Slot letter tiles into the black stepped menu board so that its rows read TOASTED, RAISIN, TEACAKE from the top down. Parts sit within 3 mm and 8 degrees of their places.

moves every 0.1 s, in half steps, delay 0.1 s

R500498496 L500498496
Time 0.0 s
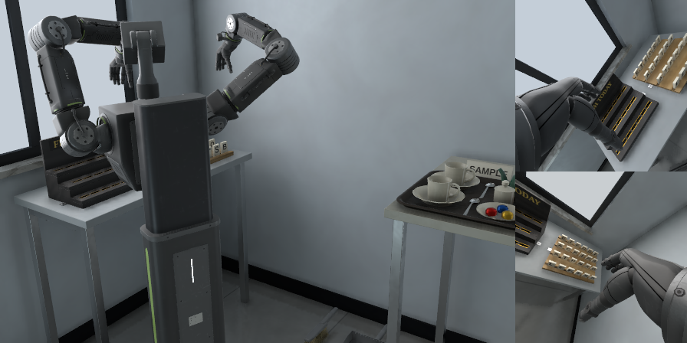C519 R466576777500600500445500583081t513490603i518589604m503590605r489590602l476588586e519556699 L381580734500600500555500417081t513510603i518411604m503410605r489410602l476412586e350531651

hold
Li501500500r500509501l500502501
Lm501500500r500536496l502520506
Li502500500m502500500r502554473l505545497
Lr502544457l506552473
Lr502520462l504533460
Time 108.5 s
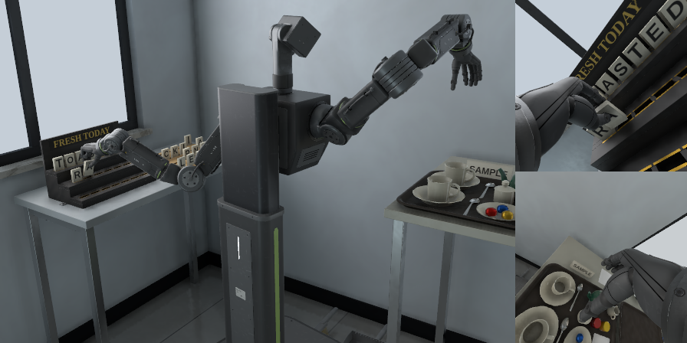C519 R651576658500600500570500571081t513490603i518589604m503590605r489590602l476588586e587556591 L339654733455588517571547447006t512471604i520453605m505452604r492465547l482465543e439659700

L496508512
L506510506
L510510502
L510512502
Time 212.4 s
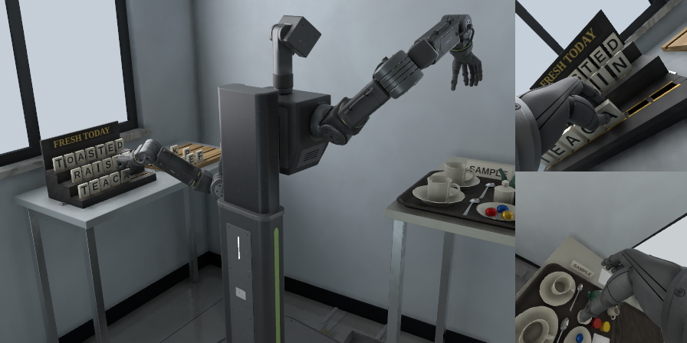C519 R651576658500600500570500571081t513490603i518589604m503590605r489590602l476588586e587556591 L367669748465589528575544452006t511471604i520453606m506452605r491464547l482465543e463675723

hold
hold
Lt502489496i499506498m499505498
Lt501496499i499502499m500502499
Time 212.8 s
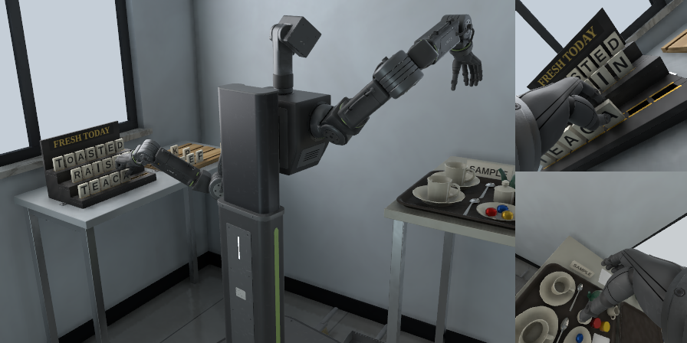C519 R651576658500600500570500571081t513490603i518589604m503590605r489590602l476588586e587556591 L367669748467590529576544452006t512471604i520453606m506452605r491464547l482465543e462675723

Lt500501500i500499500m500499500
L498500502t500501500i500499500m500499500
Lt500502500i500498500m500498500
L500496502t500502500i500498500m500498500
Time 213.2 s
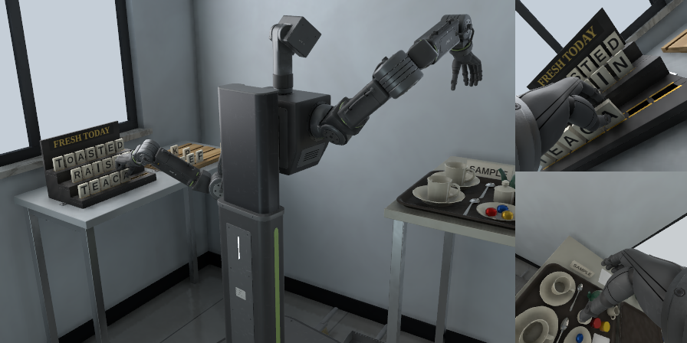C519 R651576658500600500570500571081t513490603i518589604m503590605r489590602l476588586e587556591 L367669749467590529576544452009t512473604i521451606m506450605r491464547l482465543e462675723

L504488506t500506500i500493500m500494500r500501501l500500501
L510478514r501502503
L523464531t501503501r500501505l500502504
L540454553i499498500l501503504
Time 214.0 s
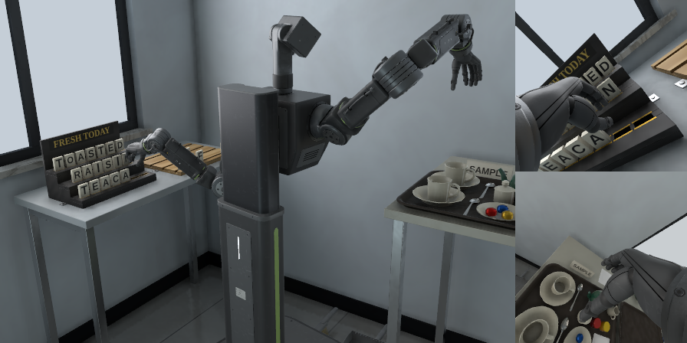C519 R651576658500600500570500571081t513490603i518589604m503590605r489590602l476588586e587556591 L377661762467590529576544452021t513477604i520444606m506444605r492466553l482467548e466676729

L580494619r500500502l500500501
L572494624498502504500
L558496630498504504500
L545496635498504506500
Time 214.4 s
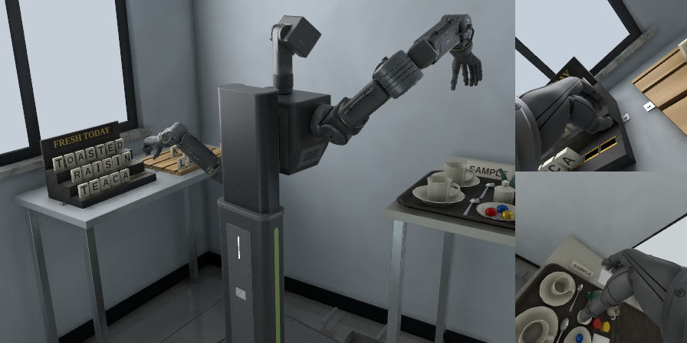C519 R651576658500600500570500571081t513490603i518589604m503590605r489590602l476588586e587556591 L389660781465589528575545451021t513477604i520444606m506444605r492466555l482467550e477676739

L531498639
L521500643500502506500
L517498644500502504500
L515500644
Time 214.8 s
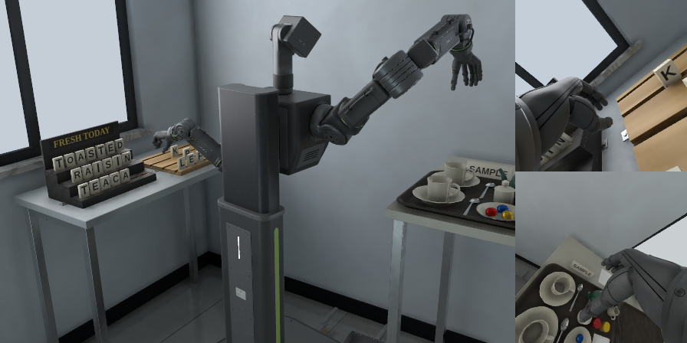C519 R651576659500600500570500571081t513490603i518589604m503590605r489590602l476588586e587556591 L394660803463589527573546449021t513477604i520444606m506444605r492466555l482467550e482673750

L517504642500502502500
L521508635
L526516619
L529520599
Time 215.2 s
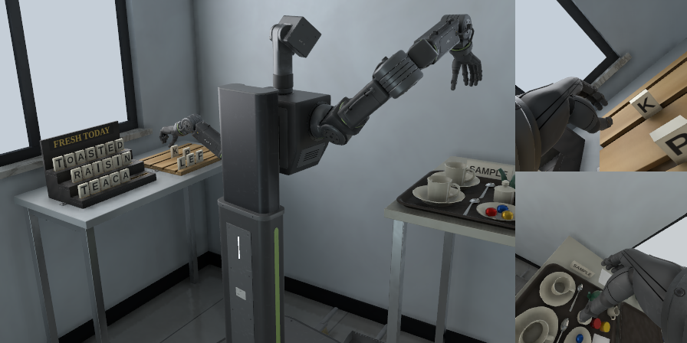C519 R651576659500600500570500571081t513490603i518589604m503590605r489590602l476588586e587556591 L397661825462589527572546449021t513477604i520444606m506444605r492466555l482467550e484667762

L526520571
L522518545
L513512524
L506506510
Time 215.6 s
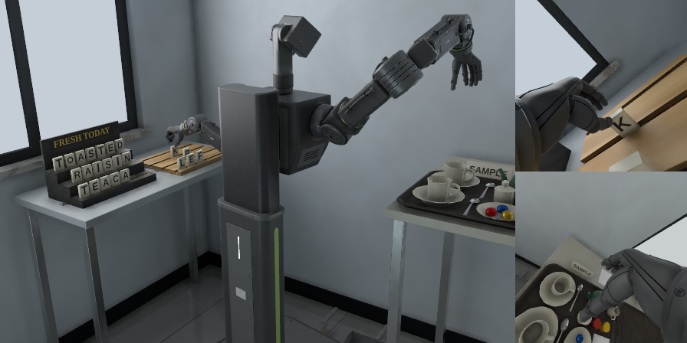C519 R651576659500600500570500571081t513490603i518589604m503590605r489590602l476588586e587556591 L401664837462588527572547449021t513477604i520444606m506444605r492466555l482467550e487663767

hold
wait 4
L498500498
L496500496
hold
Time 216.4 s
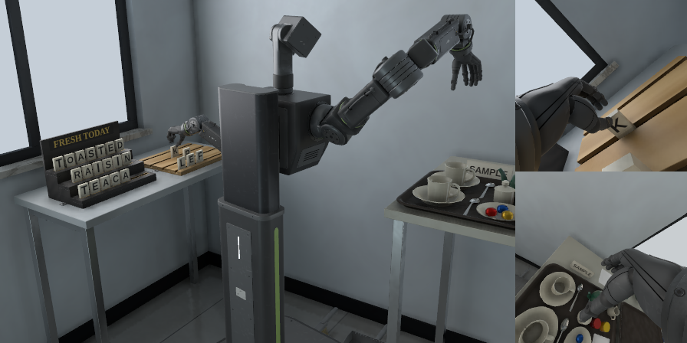C519 R651576659500600500570500571081t513490603i518589604m503590605r489590602l476588586e587556591 L402664837462588527572547449021t513477604i520444606m506444605r492466555l482467550e488663767

hold
hold
hold
L500510498
L500522498t500498500i500504500m500503500
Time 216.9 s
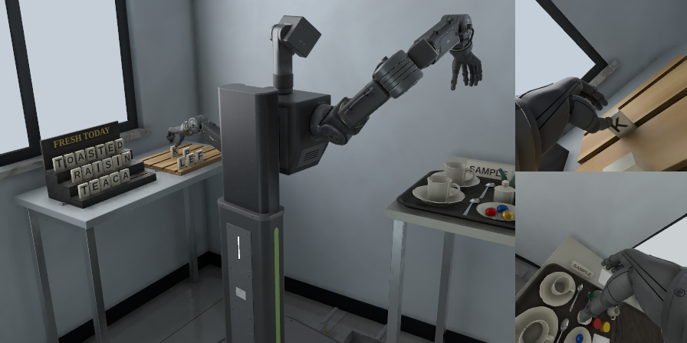C519 R651576659500600500570500571081t513490603i518589604m503590605r489590602l476588586e587556591 L402664837462588527572547449021t513477604i520444606m506444605r492466555l482467550e487663767

L500534498t500496500i500507500m500506500
L498538498t500496500
L498530498t500496500i500507499m500506499
L498518498t500496500i500507499m500506499
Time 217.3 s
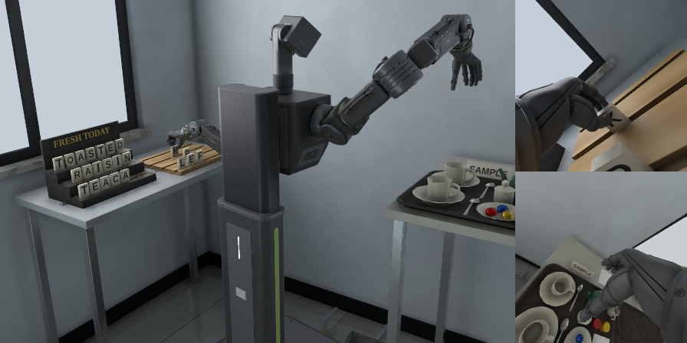C519 R651576659500600500570500571081t513490603i518589604m503590605r489590602l476588586e587556591 L402669837462588527572547449011t513474604i520450606m506449606r492466555l482467550e488664766

Lt500501500i500505500m500505500
Lt500497499i500502499m499501499
L498504500t501490497i499504498m499503498r500500499l500500499
L498502500t502483494i498506497m499505497r500500498l500500498
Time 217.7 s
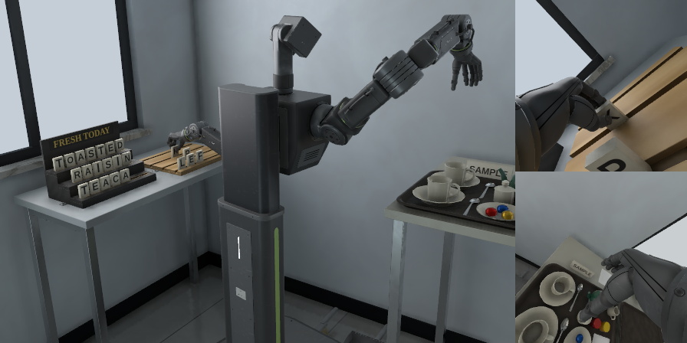C519 R651576659500600500570500571081t513490603i518589604m503590605r489590602l476588586e587556591 L402671837462588527572547449008t513474604i520453606m505452605r492466555l482467550e488664765

L498488500t502483494i498507497m500506497l501500498
L498470500i498509497m500507497r500500498l501500498
L498438498t502485495r500500498l501500498
L498412494r500500498
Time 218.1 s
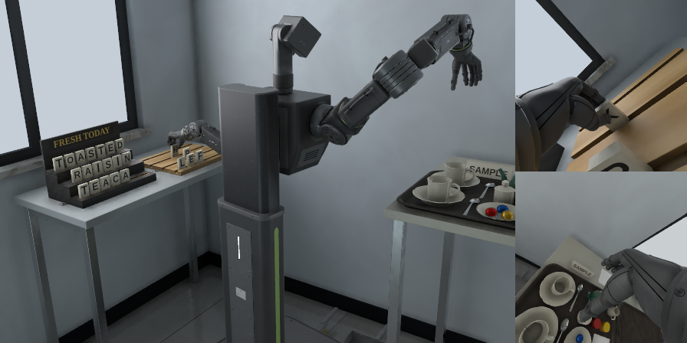C519 R651576659500600500570500571081t513490603i518589604m503590605r489590602l476588586e587556591 L402669837462588527572547448006t513471604i519453606m506452605r492466552l483467547e488664766

L495402474r500500498l500500498
L494408448
L489434412r500500498l500500498
L486464382
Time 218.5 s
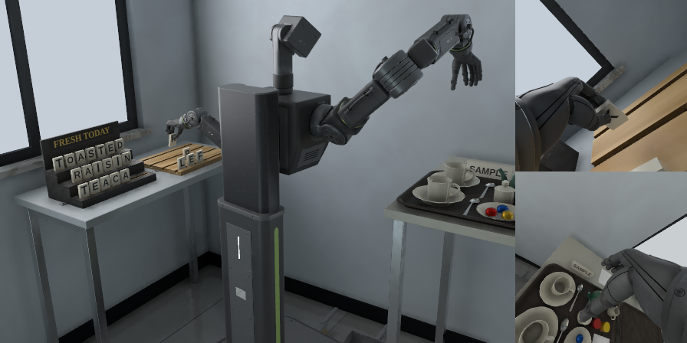C519 R651576659500600500570500571081t513490603i518589604m503590605r489590602l476588586e587556591 L401654833462588527572547449006t513471604i519453606m506453605r492466550l482467545e486662769

L483486362498500502500
L481498355496500502500r500499498l500499499
L481502351494498504500
L481506351492498504500
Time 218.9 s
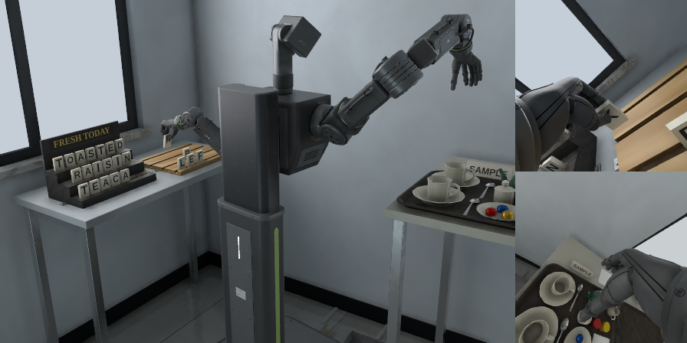C519 R651576659500600500570500571081t513490603i518589604m503590605r489590602l476588586e587556591 L399651812461588527571547448006t513471604i519453606m506453605r492465548l482466544e485666762

L479508351490496506500
L475512351488496506500
L465520355488496506500
L451528362490496506500
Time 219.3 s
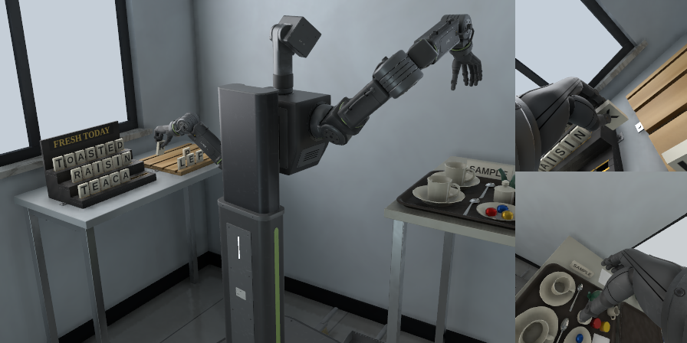C519 R651576659500600500570500571081t513490603i518589604m503590605r489590602l476588586e587556591 L395653789458588523570547447006t513471604i519453606m506453605r492465548l482466543e483672751

L438538370492498504500e467520423
L430544378494498504500
L428542394
L435538410
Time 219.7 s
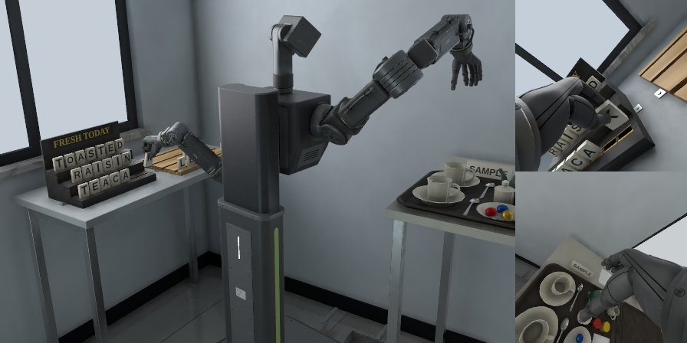C519 R651576658500600500570500571081t513490603i518589604m503590605r489590602l476588586e587556591 L386659768456588519570547446006t513471604i519453606m506453605r492465548l482466543e478676738

L450526434
L466518453
L481510475
hold
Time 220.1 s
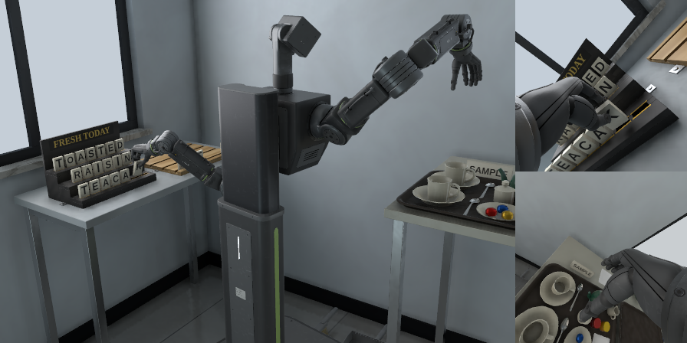C519 R651576658500600500570500571081t513490603i518589604m503590605r489590602l476588586e587556591 L379663758455588518570547446006t513471604i519453606m506453605r492465548l482466543e473677729

L496502496
hold
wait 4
L500500504
hold
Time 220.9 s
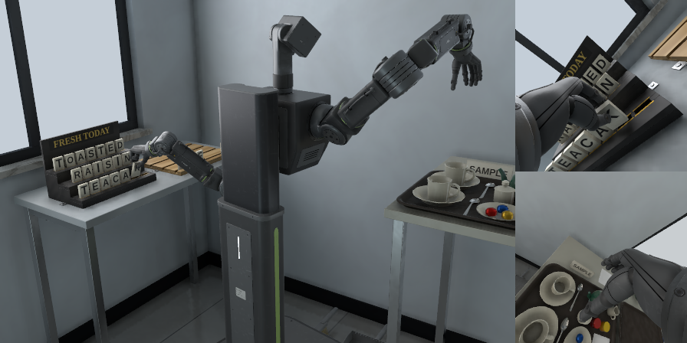C519 R651576658500600500570500571081t513490603i518589604m503590605r489590602l476588586e587556591 L377663757455587518570547446006t513471604i519453606m506453605r492465548l482466543e472677728

hold
hold
L500502500
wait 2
L488500506
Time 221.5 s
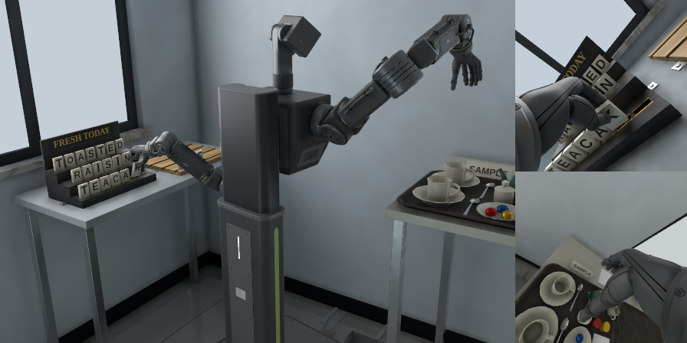C519 R651576658500600500570500571081t513490603i518589604m503590605r489590602l476588586e587556591 L377664757455587518570547446006t513471604i519453606m506453605r492465548l482466543e473677729

L478502511502500498500
L482504511
L492506506
L502508502
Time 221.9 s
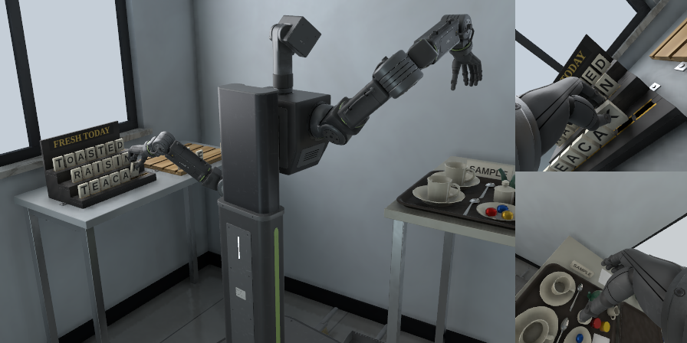C519 R651576658500600500570500571081t513490603i518589604m503590605r489590602l476588586e587556591 L375664758456588519570547446006t513471604i519453606m506453605r492465548l482466543e471677729

L508510502
L510512502
L508514502
L500514500504500494500
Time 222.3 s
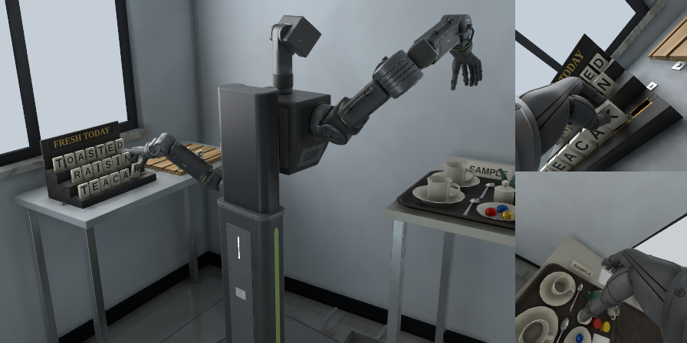C519 R651576658500600500570500571081t513490603i518589604m503590605r489590602l476588586e587556591 L376665758456588519570547446006t513471604i519453606m506453605r492465548l482466543e472677729

L490516498508502490500
L482516499512504486500
L480516499513504484500e472494503
Le480496505
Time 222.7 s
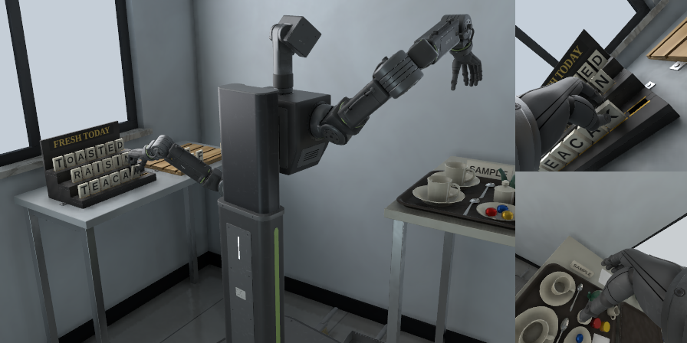C519 R651576658500600500570500571081t513490603i518589604m503590605r489590602l476588586e587556591 L375668758461589523572545447006t512471604i519453605m506453605r492465548l482466543e471677729

L492508500506502492500
hold
hold
hold
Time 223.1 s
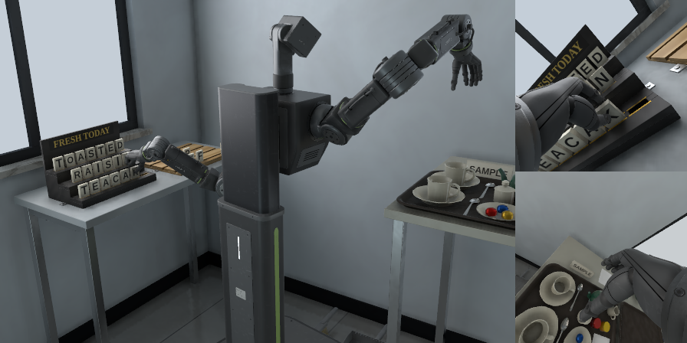C519 R651576658500600500570500571081t513490603i518589604m503590605r489590602l476588586e587556591 L374669758465590526573544448006t512471604i519453606m506453605r492465548l482466543e469676729

Lt501488496i499506497m499504498r500499499
Lt500496499i500502499m500502499r500499500
Lt500501500i500499500m500499500r500501500
L498500502t500502500i500499500r500501500
Lt500502500i500498500m500498500
L498496502t500502500i500498500m500498500
L502488506t500505500i500493500m500493500r500500501l500500501
